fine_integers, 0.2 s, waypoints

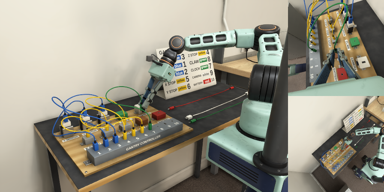R 473 127 103, -1 62 -79, 100 2 0, 13. Base. Camera -309 676 514, 76 -53 -37, -58 -82 -1
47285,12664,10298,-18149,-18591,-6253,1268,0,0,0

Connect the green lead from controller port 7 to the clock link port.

47261,12804,8998,-18185,-18633,-6271,0,4,11,1
